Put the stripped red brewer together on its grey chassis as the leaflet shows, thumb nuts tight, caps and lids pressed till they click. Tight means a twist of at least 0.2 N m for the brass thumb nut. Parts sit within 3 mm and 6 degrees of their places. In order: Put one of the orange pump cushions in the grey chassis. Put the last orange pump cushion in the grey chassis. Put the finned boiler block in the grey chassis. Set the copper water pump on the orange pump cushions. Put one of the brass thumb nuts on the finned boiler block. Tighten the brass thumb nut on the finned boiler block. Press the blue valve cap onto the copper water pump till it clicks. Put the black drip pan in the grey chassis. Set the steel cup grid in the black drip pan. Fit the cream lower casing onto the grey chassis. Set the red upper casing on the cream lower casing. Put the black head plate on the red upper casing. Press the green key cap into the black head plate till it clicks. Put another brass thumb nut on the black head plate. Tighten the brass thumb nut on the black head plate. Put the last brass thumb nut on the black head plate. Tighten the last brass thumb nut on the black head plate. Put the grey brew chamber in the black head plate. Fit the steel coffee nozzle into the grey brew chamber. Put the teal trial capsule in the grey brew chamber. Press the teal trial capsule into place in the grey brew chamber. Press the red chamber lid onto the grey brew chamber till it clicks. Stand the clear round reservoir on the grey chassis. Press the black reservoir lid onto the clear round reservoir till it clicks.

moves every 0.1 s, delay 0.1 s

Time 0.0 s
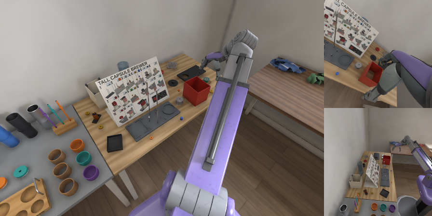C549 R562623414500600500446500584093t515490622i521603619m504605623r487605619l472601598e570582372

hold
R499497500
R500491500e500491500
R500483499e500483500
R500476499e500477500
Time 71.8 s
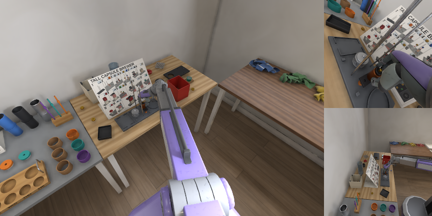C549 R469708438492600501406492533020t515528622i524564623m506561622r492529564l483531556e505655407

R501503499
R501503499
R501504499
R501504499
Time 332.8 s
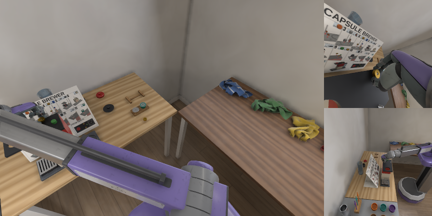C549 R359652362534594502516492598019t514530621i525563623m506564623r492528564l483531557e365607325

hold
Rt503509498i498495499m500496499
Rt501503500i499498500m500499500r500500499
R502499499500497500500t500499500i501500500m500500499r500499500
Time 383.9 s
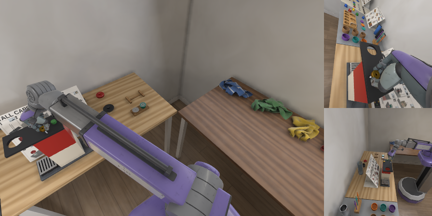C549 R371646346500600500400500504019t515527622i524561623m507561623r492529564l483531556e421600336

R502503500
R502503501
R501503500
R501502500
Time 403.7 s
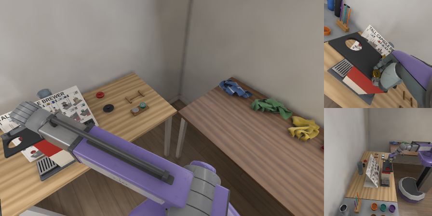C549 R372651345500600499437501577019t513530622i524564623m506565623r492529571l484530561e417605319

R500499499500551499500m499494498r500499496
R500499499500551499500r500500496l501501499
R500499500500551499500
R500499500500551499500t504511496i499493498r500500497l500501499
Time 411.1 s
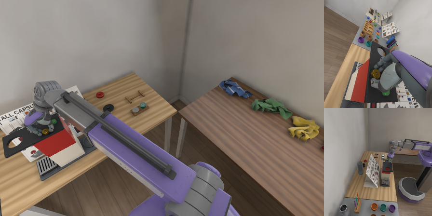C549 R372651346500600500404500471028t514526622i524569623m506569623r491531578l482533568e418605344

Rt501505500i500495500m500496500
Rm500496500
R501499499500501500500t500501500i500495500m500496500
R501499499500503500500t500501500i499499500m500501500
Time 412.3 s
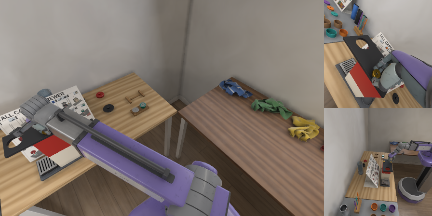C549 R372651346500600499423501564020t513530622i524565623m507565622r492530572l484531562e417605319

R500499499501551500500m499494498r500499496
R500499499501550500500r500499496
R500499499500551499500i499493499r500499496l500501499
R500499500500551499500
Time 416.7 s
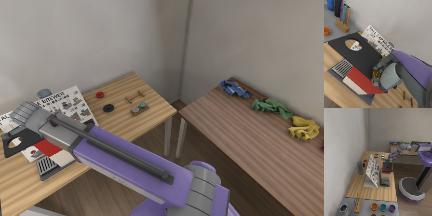C549 R372651346500600499436501577019t514529622i525563623m506564623r492529570l484530560e417605319

R500499498500551499500t504512496r500499496l500500498
R500499499500551499500
R500499499500551499500
R500499499500550499500r500500497l500501499
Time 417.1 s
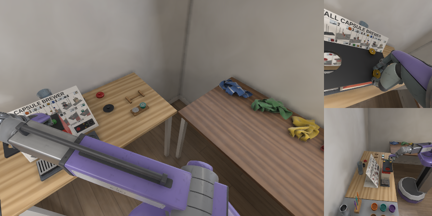C549 R372651346499600499515501599019t514529622i525563623m506564623r492528566l483530558e396604311

R500499499500547499500
R500499499500530498500
hold
R500499498499502499500
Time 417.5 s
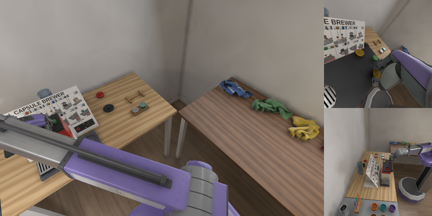C549 R372651346499600500557500582019t514530622i525563623m506565623r492528564l483531556e384604314

Rt505511496i498493498r499501498
Rt504508498i498494499m500495498r500501499
R500499499t501503499i499497499m500498499r500500499
R500499499499497500500t499499500i500499500m500499500r500499500
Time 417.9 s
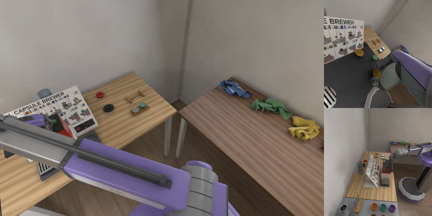C549 R372651345500600500557500582020t515530622i524564623m506565623r492528564l483531556e383604314

R500499499499486500500t499499500m500501500
R501499499500473500500t499499500i501500500
R501500499500461500500t500498500
R502499499500453501500t500496500i500502500m500502499
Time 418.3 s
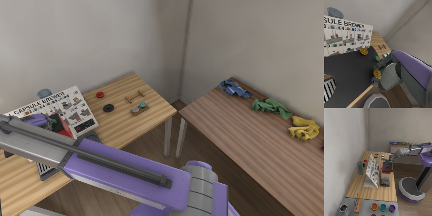C549 R371652346500600500525500597023t514528622i525565623m506568624r492527564l483531556e392604311

R502499499500450501500i499504500m500503499
R502499499500449501500t500498500i499503500
R502499500500448501500i500501500m500501500
R503499501500448501500i500502499r500500503l500500506
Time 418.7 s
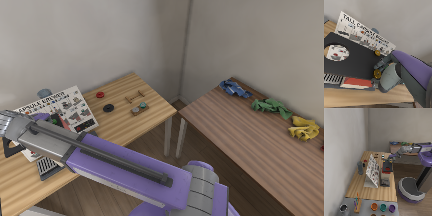C549 R371652345500600499463501593029t514525622i524568623m506570623r492527564l483531556e407605312

R503499501500449501500t501500500m500499500r499502507l500500505
R502499501500449501500l500501509
R502499501500449501500t501501500i499500500r500501504l500500504
R502499501500448501500r500502505l500500506
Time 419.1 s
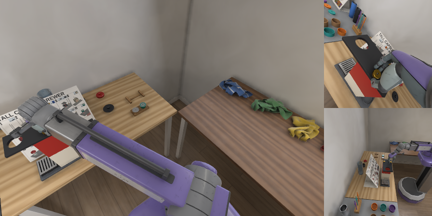C549 R372652345501600500406501534029t515525622i524570623m506569623r492529572l482531564e421605328

R501499501499449501500r500502505l500500505
R501499502499452501500r500501503
R501498502499469502500r499501502l500501502
R501498500499488501500l500501502
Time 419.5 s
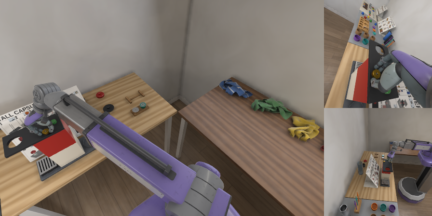C549 R372651346500600500404500473028t515526622i523569623m506569623r492531577l482531569e419605343

hold
hold
Rt500501500i500499500m500499500l500501501
Rt500504500i500496500m500496500
Rm500496500
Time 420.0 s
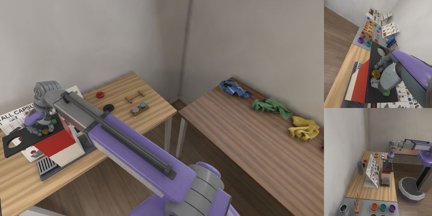C549 R372651346500600500404500471026t515527622i523568623m506568623r491532578l482532570e418605344

R502499500500503500500t500499500i500496500m500496500
R501499500500514500500t500501500i500497500
R501499500500526500500t501505499i500499500r500499499l501500500
R502499499500538500500t501510497i500497499m500497498r501499496l501499497
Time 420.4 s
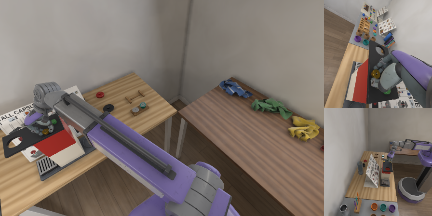C549 R372651346500600500401500484023t515527622i524564623m506565623r491532578l482532570e419605342

R502499499500546500500t501513496i499496499m500496498l502499496
R501499499500550500500t502511497i499495499r500499496l502499496
R501499499501550500500i499494498m500494498r500499496l502500496
R500499499501550500500r500499496l501499496
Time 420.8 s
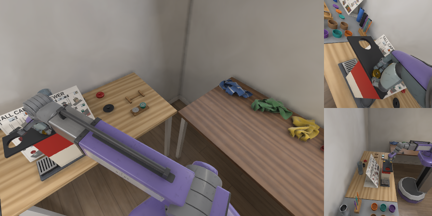C549 R372652346500600498413501550020t514530621i523565623m506565622r492530574l483531565e421605327

R500499499501550500500t503510497r500499496l501499496
R500499499501552500500i499494499r500499496l501499496
R500499499501551499500r500499496
R500499499500551499500t504510497r500499496l500500498
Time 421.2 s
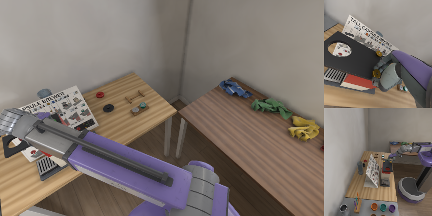C549 R372652346499600499479501598019t514530621i524564623m506565622r492529569l484530560e406605312

R500499499500550499500r500499496
R499499499500550499500
R499499499500548499500r500500496l500501499
R499499499500530498500
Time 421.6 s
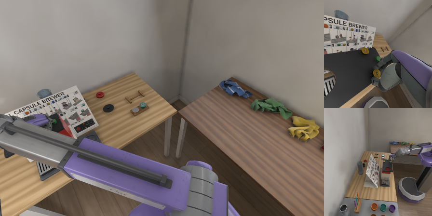C549 R372652345499600500541501591020t514530621i524565623m506565622r492528567l483530558e391604312

R500499500500512498500
hold
R500499499
Rt503507498i499495499m500495498
Rt501502500i500498500m500498500r500500499
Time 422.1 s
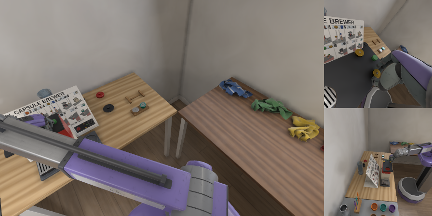C549 R372652345500600500557500582019t514530621i524565623m506565622r492528565l483531557e383604314

R500499499499497500500t500499500i500501500m500501500r500500501
R500499500499486500500r499500500
R501499500500473501500t500499500r500500499
R502499499500461501500t500498500i500501500m500500499r500500499
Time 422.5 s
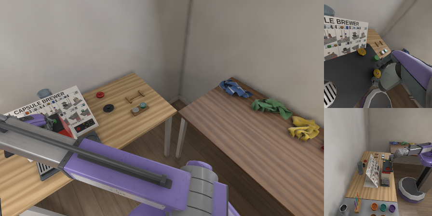C549 R371652346500600499540501592023t514529621i524567623m506568623r492528565l483531557e388604312

R502499499500454501500m500501500
R502499500500450501500i500501500
R502499500500449501500
R502498500501450501500
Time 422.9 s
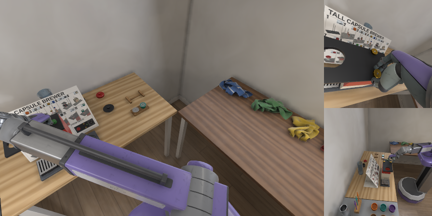C549 R372652345501600499471501596026t514528621i524568623m506569623r492528565l483531557e407605313

R502498500500450502500t501499500r500500503l500500502
R503499501500449502500i500501500r500500505l500500509
R503499502500450501500r499502508
R502499502500450501500t500499501r499502506l500500504
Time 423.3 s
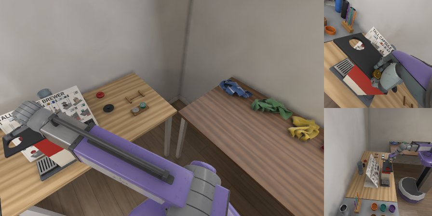C549 R372652345501600500414501551027t515527621i524569623m506569623r492529571l483531564e420605324

R501499501499449501500r499502505l500500502
R501499501499449501500r500501503l500501502
R501499502499453501500r500501503l500502506
R501499501498469501500
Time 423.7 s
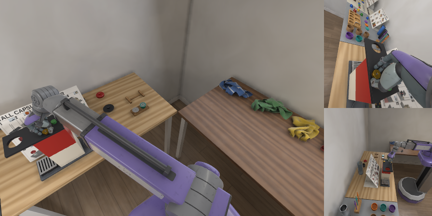C549 R372652345500600501401500489028t515526622i524569623m506569623r491531576l483531566e421605336

Rm500501500l500501502
R502499500499498500500l500500502
hold
Rt500503500i500498500m500498500
Rt500506500i500495500m500495500
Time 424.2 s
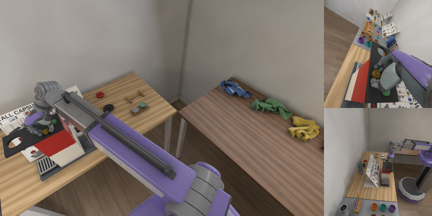C549 R372652346500600500404500471028t515526622i524569623m506570623r491531578l482532570e419605344

Rt500506500i500495500m500495500
R501499500500501500500t500501500i500495500m500495500
R501499500500503500500t501506498i499498499m500499499
R501499500500513500500t501511496i499497499m500498498r500499496l501500498
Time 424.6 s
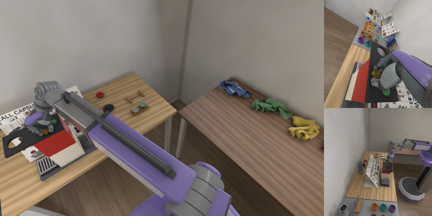C549 R372652346500600500404500473022t514528623i524565623m506565623r491531578l482532570e419605344

R502499500500526500500t502515495i499495499m500496498l501499496
R501499499500538500500r500499496l502499496
R501499499500547500500t503513496r500499496l502499496
R501499499500550500500r500499496l502500496
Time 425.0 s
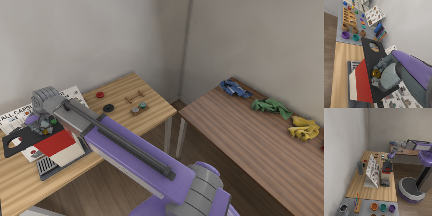C549 R372652346500600499403501523020t513530622i524564623m506565622r492530575l483531565e421605331

R500499498501551500500r500499496l501499496
R500499499501551500500r500499496l501499496
R500499499501550500500t504512496m500495498r500499496l500500497
R500499499501551499500r500499496
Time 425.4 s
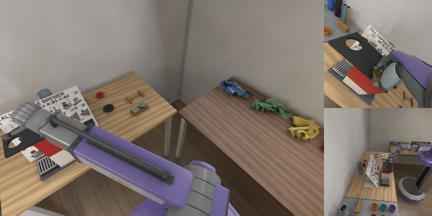C549 R372652345500600499443501582020t513530622i524564623m506565623r492529570l484530560e414605316

R500499499501552499500i499494498r500499496l500501499
R500499500500552499500t505511497r500500496l500501498
R500499500500551499500
R500499500500551499500r500500497
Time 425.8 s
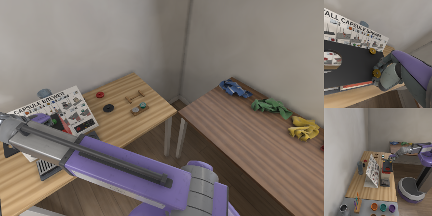C549 R372652345499600499515501599020t514530622i524565623m506565622r492529566l483531557e396605311

R499499500500547499500
R499498500500530499500r500500497
hold
R501499499
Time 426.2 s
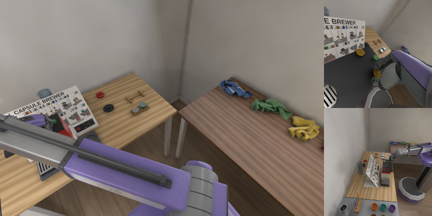C549 R372652345499600500557501582019t514531622i524565623m506566623r492528565l483531557e384604314

hold
Rt503507498i499495499m500495498
Rt500502500i500498500m500498500r500500499
R501499500500498500500t499500500i500500499m500501500r500500501l500500501
R501499500500487500500t500499500i500501500r499500500l500500501
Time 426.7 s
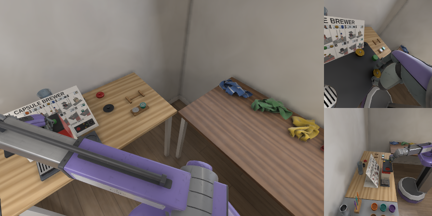C549 R372652345500600500557501582021t514530622i524566623m506567623r492528565l483531556e384604314

R501499499500473500500m500501500r500500499l501500500
R502499499500461500500t500499500i500501500m500501500r500500499l500500499
R502499500500454501500t500498500i500501500m500501500
R502499500500450501500m500501500
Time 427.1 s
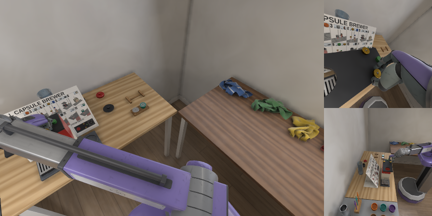C549 R372652345500600499525501597023t514529622i524567623m506569623r492528565l483531556e392605311

R502498500500449501500l500500501
R503498501500450502500i500499500
R503499501500450502500t500498500i499500500r500500503l500499505
R502499501500449502500i499501500r499502509l500500509
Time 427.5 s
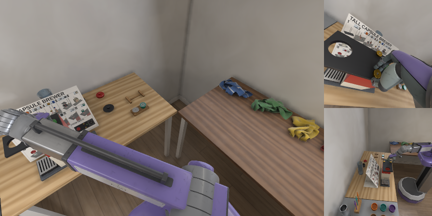C549 R372652345501600499454501589026t514528622i524568623m506570623r492528565l483531556e411605315

R502499501500449501500l500501510
R502499501500450501500t501499500i500501500r500501505l500501507
R502499501500449502500r500501503l500501506
R501499502499449501500r500501503l500501504
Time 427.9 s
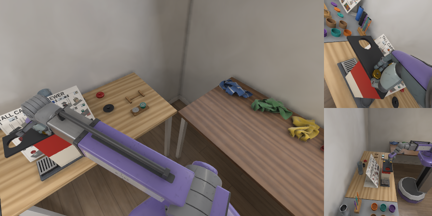C549 R372652345501600500403501525028t515526622i523569623m506570623r492530575l482531567e422605332

R501498502499453501500
R501498501499470501500l500501502
R502498500498488501500
R502499500
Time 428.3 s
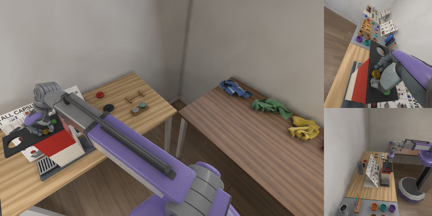C549 R372652345500600501404500471029t515526622i524569623m506570623r491531578l482532570e419605343

hold
Rt500502500m500498500
Rt500505500i500496500m500495500
Rt500505500m500495500
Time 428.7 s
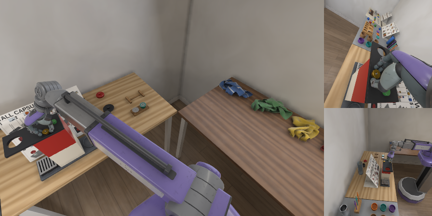C549 R372652346500600499404499471028t515526622i524569623m506569623r491531578l482532570e419605344

R501499500500501500500t499500500i500496500m500495500
R501499500500503500500t500502499m500499499
R501499500500513500500t501507498m500498499r500500499
R502499500500526500500t501512496i499497499m500496498r500499496l501499497
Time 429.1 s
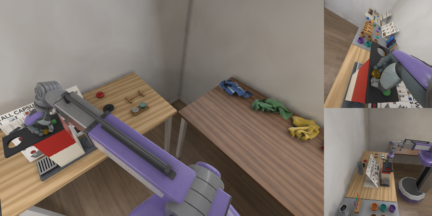C549 R372652346500600499403500475022t515527622i524565623m506565623r491531578l482532570e419605342

R502499499501538500500t502514496i499496499m500495498l502499496
R501499499501546499500m500494498r500499496
R501499499500550500500t502512497i499495499r500499496l502500496
R501499499500551500500r500499496l501499496
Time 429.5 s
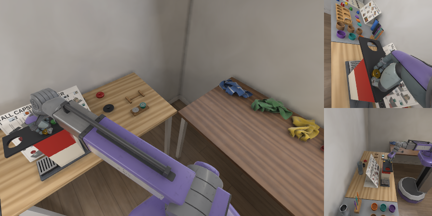C549 R372652346501600499405501531020t514529622i523565623m506564622r492530574l483531566e421605327

R500499498501552500500r500499496l501499496
R500499498501551500500t503511497r500499496l500499496
R500499499501551500500r500499496
R500499499500550499500r500499496l500500498
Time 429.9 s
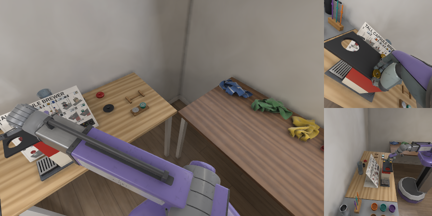C549 R372652345499600499452501588020t514530622i523565623m506565623r492529570l483530560e410605314

R500499499500551499500r500499496l501501498
R500499499500551499500
R499499499500551499500t504511497m499492497r500500497l500501499
R499499500500548499500
